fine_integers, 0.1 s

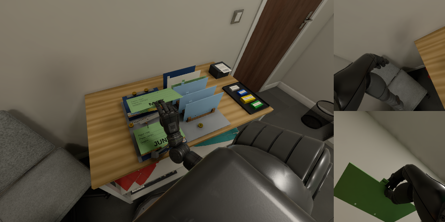R 386 -261 230, 97 -24 4, -4 1 100, 0, tips 15 42 124, 23 55 126, 5 54 126, -10 43 56, -22 41 51. L 524 174 441, 0 0 -100, -100 0 0, 96, tips 15 12 123, 21 -106 124, 4 -106 125, -13 -107 122, -28 -104 102. Base. Head -38 50. Camera 52 -47 663, 50 -40 -77, -62 -79 0
38585,-26121,23027,12810,10039,10500,0,1461,4191,12352,2326,5468,12585,525,5450,12602,-1044,4312,5556,-2200,4144,5097,52389,17393,44116,22218,-22205,11,9600,1509,1200,12309,2107,-10566,12423,400,-10620,12530,-1251,-10689,12154,-2812,-10439,10221,0,0,0,-6642,8732

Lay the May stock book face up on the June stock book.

35110,-23757,18789,12635,9981,10506,0,1715,5859,11631,2107,4360,12153,507,4405,12077,-1066,4338,5518,-2157,4140,5100,52400,17376,44108,22218,-22203,-3,9600,1509,1200,12309,2107,-10566,12423,400,-10620,12530,-1251,-10689,12154,-2812,-10439,10221,-4,-18,0,-6636,8728
